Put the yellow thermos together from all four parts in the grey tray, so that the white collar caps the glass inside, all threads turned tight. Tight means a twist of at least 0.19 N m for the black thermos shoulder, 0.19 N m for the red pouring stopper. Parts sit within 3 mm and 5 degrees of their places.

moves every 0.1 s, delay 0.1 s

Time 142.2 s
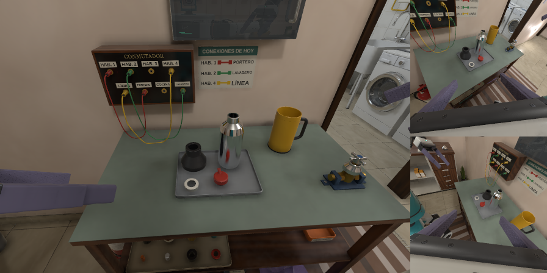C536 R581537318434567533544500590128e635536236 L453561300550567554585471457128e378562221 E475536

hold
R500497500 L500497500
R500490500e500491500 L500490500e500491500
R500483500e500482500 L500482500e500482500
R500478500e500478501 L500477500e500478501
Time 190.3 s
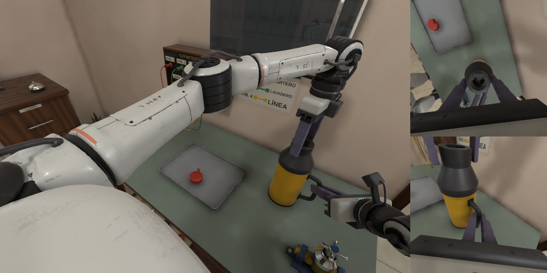C537 R590622345495557582600501505013e598574215 L573592356500600500568501573072e503533332 E548537

L500500500500450500500
L500500500500459501500
L500500500500471501460
L500500500500483500460
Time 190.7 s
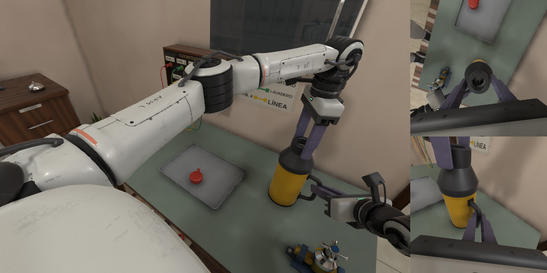C537 R590622345495557582600501505013e598574215 L573592356499600500507500600072e503533332 E548537

L500500500500492500460
hold
L500500499500500500460
L500500500500500500490
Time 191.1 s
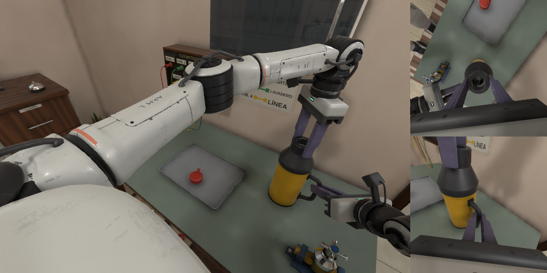C537 R590622345495557582600501505013e598574215 L573592356499600500496500600059e503533332 E548537

L500500500500500500490
L500500500500500500490
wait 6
L500500500500522500500
L500500500500545500500
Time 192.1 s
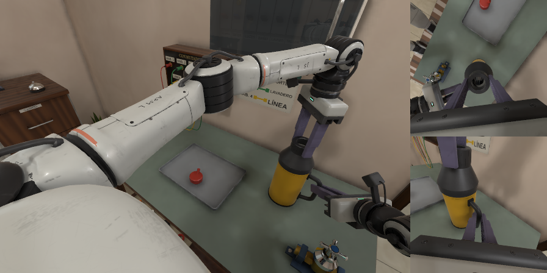C537 R590622345495557582600501505013e598574215 L573592356499600500495500600059e503533332 E548537

L500500499500552500500
L500500499499552500500
L500500500499552500500
L500500499499552500500
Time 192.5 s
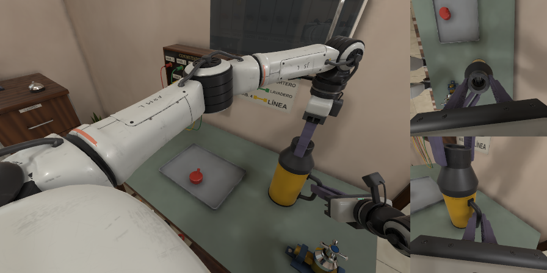C537 R590622345495557582600501505013e598574215 L573592356499600500564500577059e503533332 E548537

L499500499499552500500
L500500499499552500500
L500500499499552500500
L500500499499552500500
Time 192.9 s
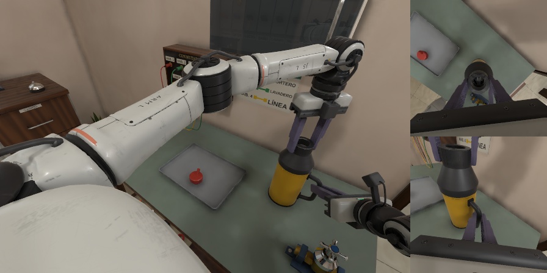C537 R590622345495557582600501505013e598574215 L573592356500600501600500507059e503533333 E548537

L500500500499552501500
L500500499499552501500
L499500499499552500500
L499500500499552500500
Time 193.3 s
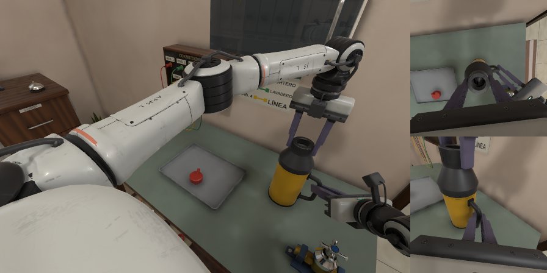C537 R590622345495557582600501505013e598574215 L573592356499600500575501433059e503533332 E548537

L500500500499552501500
L500500499499552501500
L499500499499552500500
L499500500499552500500
